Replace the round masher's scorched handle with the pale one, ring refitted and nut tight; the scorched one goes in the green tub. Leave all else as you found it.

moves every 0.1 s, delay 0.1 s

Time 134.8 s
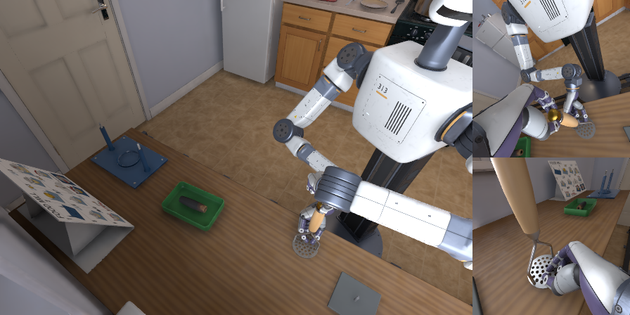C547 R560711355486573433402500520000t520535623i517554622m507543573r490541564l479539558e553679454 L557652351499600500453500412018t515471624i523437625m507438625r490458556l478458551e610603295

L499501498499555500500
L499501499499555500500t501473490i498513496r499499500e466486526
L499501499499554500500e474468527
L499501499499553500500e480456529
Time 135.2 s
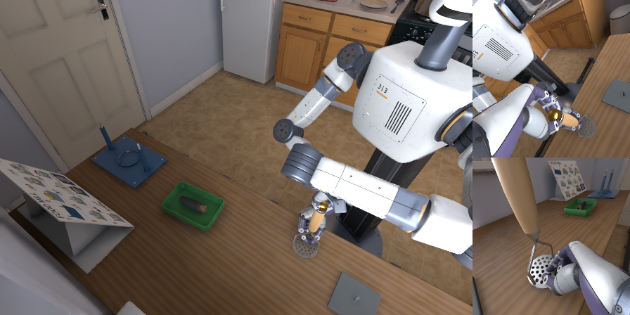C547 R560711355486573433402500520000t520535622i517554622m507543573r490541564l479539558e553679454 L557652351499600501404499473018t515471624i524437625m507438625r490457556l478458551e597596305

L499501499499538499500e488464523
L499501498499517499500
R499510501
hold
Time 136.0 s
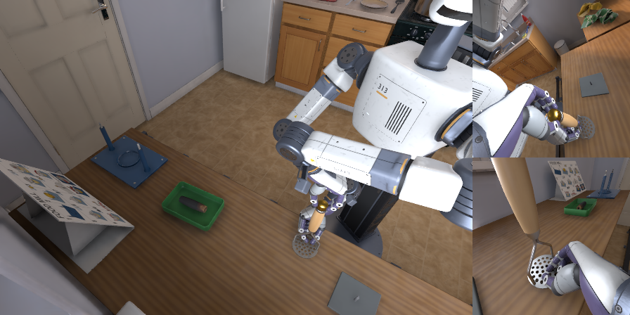C547 R560711355486573433402500520000t520535623i517554622m507543573r490541564l479539558e553679454 L557652351500600500401500517020t514472624i524437625m506437625r490457556l478458551e594587311

L498501499500485500500t500504500i500496500m501496500
L498501499500471500500t501506500i500493500m500492500r500501502l500501501e508501492
L499501499500456500500t501504500i500495500m499492499r500500504l501502505
L499501498500447500500t501501500m499496500r501503505l500501504e525501479
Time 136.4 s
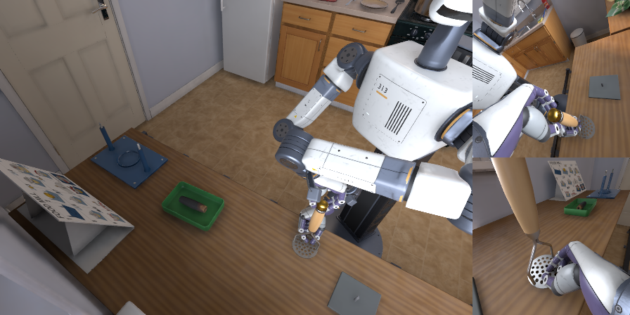C547 R560711355486573433402500520000t520535623i517554622m507543573r490541564l479539558e553679454 L557652351499600499403499475033t515478624i524430625m507430625r490458558l478459552e598588307

L499501498501444500500r500502506l501502504e531499477
L499500499501444500500r500500504l501502503
L499500500501444500500r500499503l501501503
L500500499501444501500r500500502
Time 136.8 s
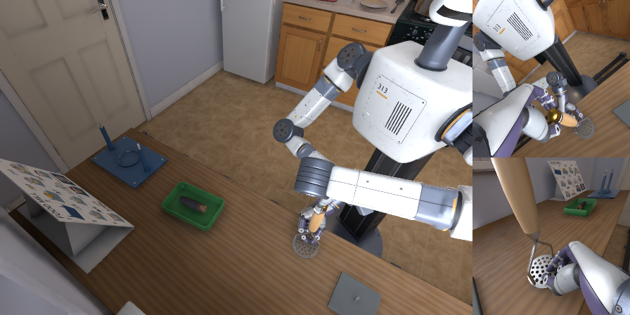C547 R560711355486573433402500520000t520535623i517554622m507543573r490541564l479539558e553679455 L557652351500600499462499407033t515477624i524430625m506429625r490459564l479461558e612588297

L500500499500444501500l500500502
L499500499500444500500r500501501e547492485
L499500500501444501500l500500501
L499500500501449501500e536477499
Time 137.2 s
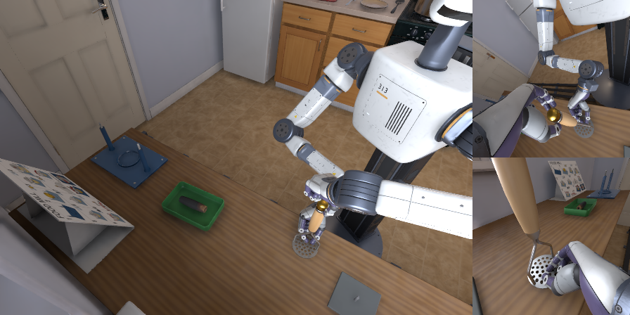C547 R560711355486573433402500520000t520535623i517554622m507543573r490541564l479539558e553679455 L557652351501600499533498406033t515477624i524430625m506429625r490460566l479461559e631585290

L499500500501455501500
L499500500500461501500e514459516
L499501500500467501500
L499501500500473500500e499457526
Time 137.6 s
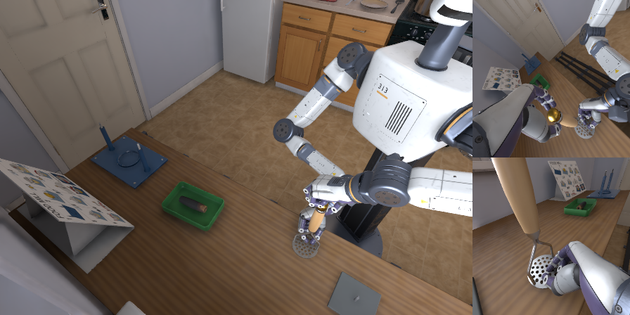C547 R560711355486573433402500520000t520535623i517554622m507543573r490541564l479539558e553679455 L557652351500600500581500441033t515477624i524430625m506429625r490460566l479461559e638569296

L499501499500476500500e497471520
L499500499500477500500e498485512
L500501499500476499500e498497503
L499501499500471499500e495511494
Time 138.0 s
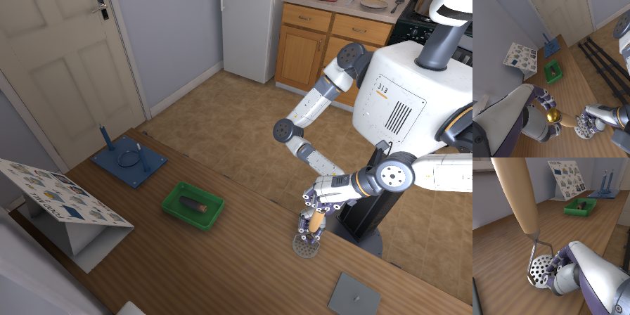C547 R560711355486573433402500520000t520535623i517554622m507543573r490541564l479539558e553679454 L557652351501600500596499472033t515477624i524430625m506429625r490460566l479461559e637561302

L498501499500466500500e489520488
L497500499500463501500e481522490
L497500499500456501500e468519497
L498501499500448500500
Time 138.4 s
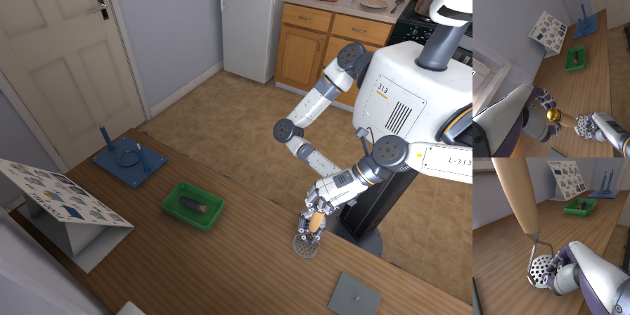C547 R560711355486573433402500520000t520535623i517554622m507543573r490541564l479539558e553679455 L557651351500600500596500527033t515477624i524430625m506429625r490460566l479461559e629570298

L499501500500444499500
L498501501500444499500
L499501500500444499500e454490536
L499502499500443499500
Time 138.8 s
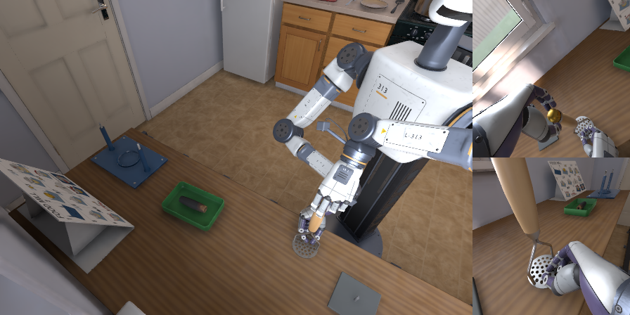C547 R560711355486573433402500520000t520535623i517554622m507543573r490541564l479539558e553679454 L557651351499600501545499589033t515477624i524430625m506429625r490460566l479461559e609566311

L499502499500444499500e466496532
L499502500500446499500e474496529
L499501500500458499500
L499501500501474499500
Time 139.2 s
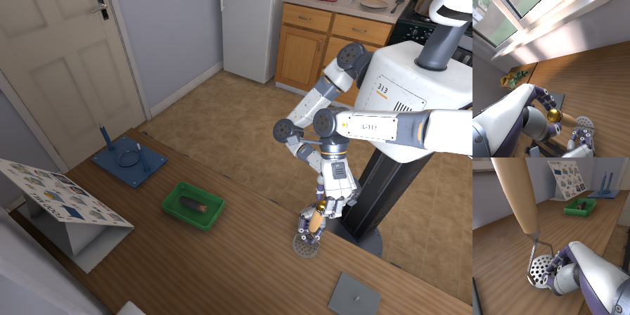C547 R560711355486573433402500520000t520535623i517554622m507543573r490541564l479539558e553679454 L557651351499600500473500596033t515477624i524430625m506429625r490460566l479461559e598565322

L500501499501487499500
hold
hold
hold
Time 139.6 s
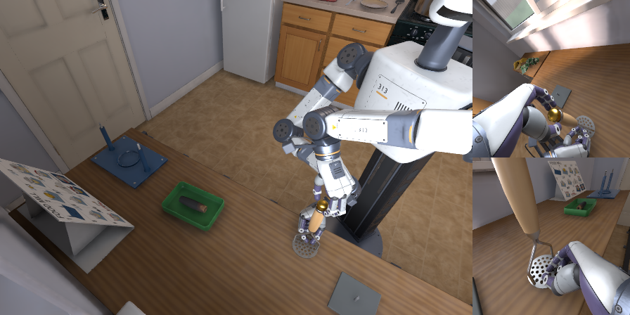C547 R560711355486573433402500520000t520535623i517554622m507543573r490541564l479539558e553679454 L557652351500600500462499592033t515477624i524430625m506429625r490460566l479461559e597566323

Lt500495500i500504500m500505500
hold
Li500504500m500505500
Lt500496500i500504500m500505500
Lt500496500i500504500m500505500
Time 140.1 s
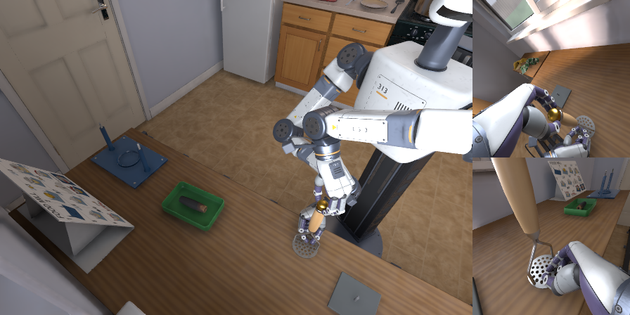C547 R560711355486573433402500520000t520535623i517554622m507543573r490541564l479539558e553679454 L557652351500600501462499593024t515473624i524434625m506434625r490460566l479461559e597566323

Lt500501500i500504500m500505500
Lt500494498i499502499m500503498
Lt501483495i499506498m500507496r500499498l500499498
L498501499t503473490i498511496m500511494r500500497l501500497
Lt503473490i498512496m500512495r500500497l501499497
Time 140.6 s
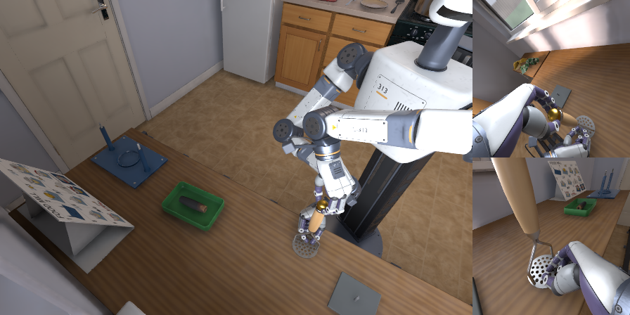C547 R560711355486573433402500520000t520535623i517554622m507543573r490541564l479539558e553679454 L557652351500600501462499593018t515470624i524436625m506437625r490460564l479461558e597566323

L499500498500512500500t503473490i498513496m499513495r500500497l501499497
L499501498500533500500r500500497
L499501498500549500500r500500497l500500498e520493485
L499501499500554500500r500500497l500500498
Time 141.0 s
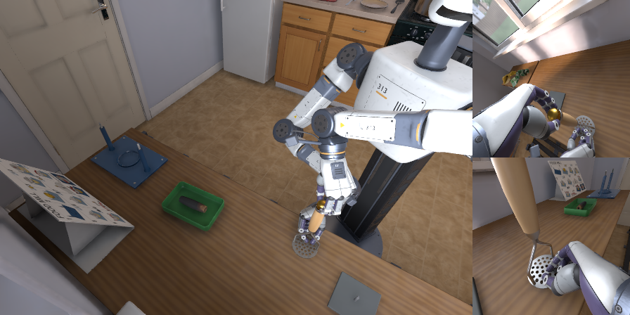C547 R560711355486573433402500520000t520535623i517554622m507543573r490541564l479539558e553679454 L557652351500600501504499600018t515470624i524437625m505438625r490460560l479460554e601564319

L499501499500554500500
L498501499500555500500t502473490r500499498l500499498e539505467
L499501499501554500500
L499501499501555500500e550516464
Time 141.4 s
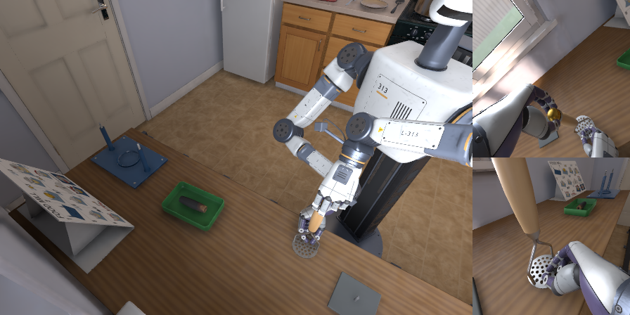C547 R560711355486573433402500520000t520535623i517554622m507543573r490541564l479539558e553679455 L557652351501600500575499566017t515470624i524437625m505438625r490459558l479459552e617567305

L499501499500552500500r499499499l500499499
L499501499500549501500
L499501499500545500500e535517482
L499501499501540500500t502474490r500499499
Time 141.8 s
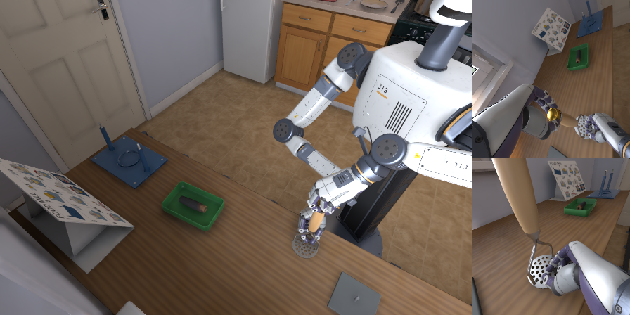C547 R560711355486573433402500520000t520535623i517554622m507543573r490541564l479539558e553679455 L557652351501600499600499499017t516470624i524436625m505438625r490458557l478458551e635574294

L499501500501535500500
L499501499500533500500e510519490
L498501499500534500500e504532487
L498501499501535500500e500541486
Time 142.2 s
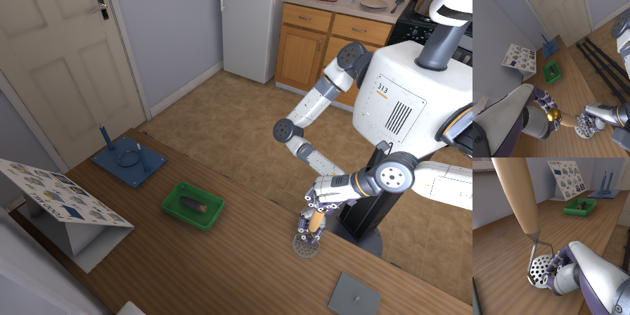C547 R560711355486573433402500520000t520535623i517554622m507543573r490541564l479539558e553679455 L557652351501600499587499450017t515470624i524437625m505438625r490458556l478458551e640583289

L499501499500536500500e493542489
L499501499500540500500e485540493
L499501499500546500500
L499501499500550500500
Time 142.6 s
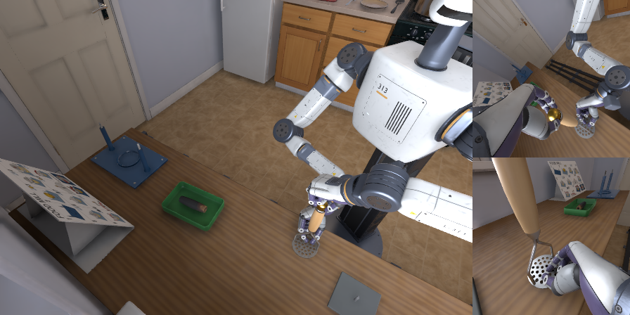C547 R560711355486573433402500520000t520535623i517554622m507543573r490541564l479539558e553679455 L557652351500600499544499410017t515470624i524437625m505438625r490458556l478458551e634599286

L499501500500553500500
L499501500500555500500
L500501499500555499500e455503517
L500501499499554499500t501474490
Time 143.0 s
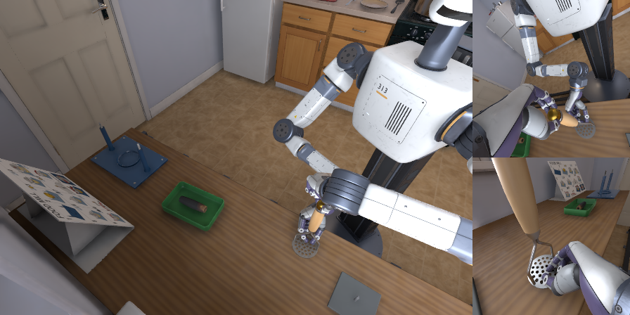C547 R560711355486573433402500520000t520535623i517554622m507543573r490541564l479539558e553679455 L557652351500600500466500406017t515470624i524437625m505438625r490458556l478458551e616603292

L499501499499555500500e457493524
L499501499499554500500
L500501499499555500500e466489525
L499501499499554500500e472472527
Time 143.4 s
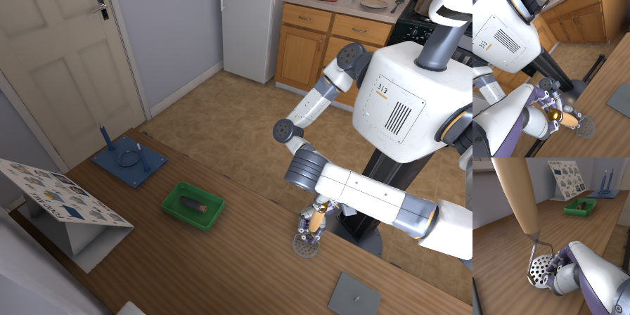C547 R560711355486573433402500520000t520535623i517554622m507543573r490541564l479539558e553679454 L557652351499600501409500459017t515470624i524437625m505438625r490458556l478458551e600601302

L499501499499555500500e478455530
L500501499498543500500e487461524
L500501498498521500500
hold
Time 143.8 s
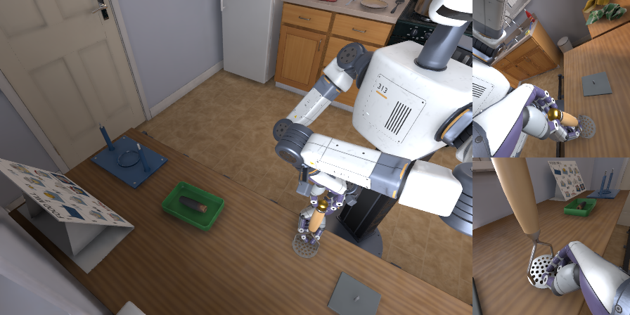C547 R560711355486573433402500520000t520535623i517554622m507543573r490541564l479539558e553679454 L557652352500600500401500517017t515470624i524437625m505438625r490458556l478458551e594588311

hold
L499501498500500500500
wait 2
L500501498t500486496i499507498m501506498
L500501498500498501500t501500500i500501500m500501500e502496500
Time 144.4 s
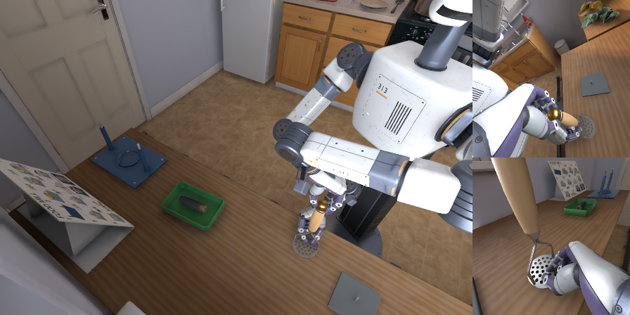C547 R560711355486573433402500520000t520535623i517554622m507543573r490541564l479539558e553679455 L557652351500600500402500518017t515470624i524437625m505438625r490458556l478458551e594588311

L500501498500491500500t500502500i500498500m500498500e503497498
L499501498500481500500t500503500i500495500m499496500
L499501498500465500500t500505500i500492500m500492500r500501502l500501501e511502489
L499501498500452500500t501505500i500495500r500501504l500500503
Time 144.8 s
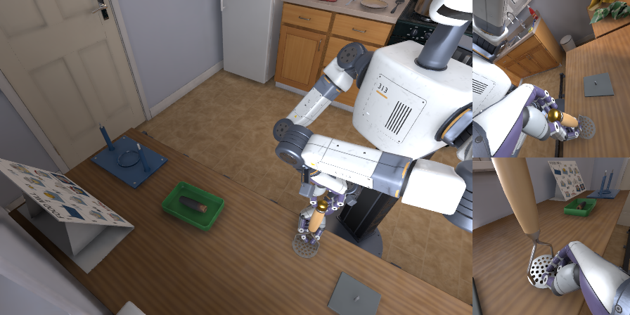C547 R560711355486573433402500520000t520535623i517554622m507543573r490541564l479539558e553679455 L557652351499600500400499497025t514474624i524433625m505435625r490458556l478458551e596587309

L499501498500446500500t500503500m501496500l500501503e526501479
L499501499500444500500r500501506l501502506
L499500499501445500500e538498476
L499500499501444501500r500501505l500500503
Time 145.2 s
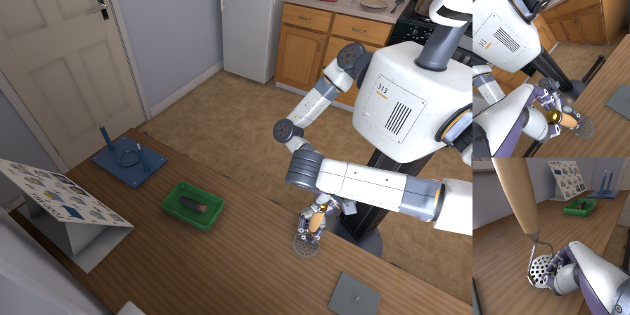C547 R560711355486573433402500520000t520535623i517554622m507543573r490541564l479539558e553679455 L557652351500600499433499426033t515478624i524430625m506430625r490459562l478460557e609588299

L499500499500444501500r500500502l500500502e545505476
L499500499501445501500
L499500499501445501500r500500501e546492487
L499500499501445501500
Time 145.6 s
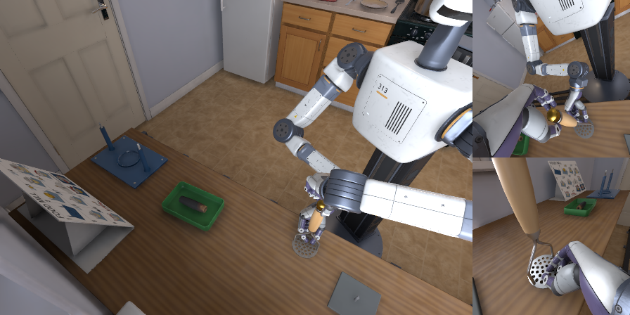C547 R560711355486573433402500520000t520535623i517554622m507543573r490541564l479539558e553679455 L557652351501600499509499400033t515478624i524430625m506430625r490460565l478461559e628587291

L499500500501451501500e532474502
L499500500500457501500
L498500500500462500500e511455518
L498501500500469500500
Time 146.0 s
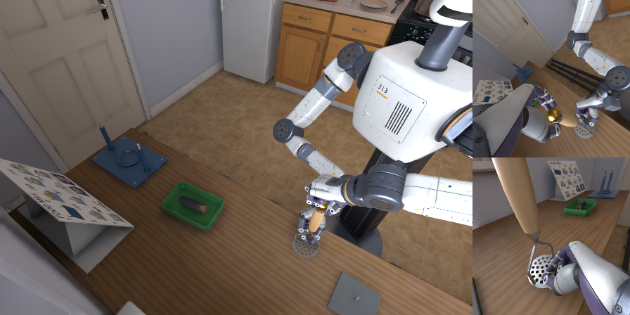C547 R560711355486573433402500520000t520535623i517554622m507543573r490541564l479539558e553679455 L557652351501600499571499430033t515478624i524430625m506430625r490460566l478461559e637573294

L499501499500474500500e499460525
L500501499500476500500e499476517
L500501499500476500500e498489508
L499501499500473500500e497502498
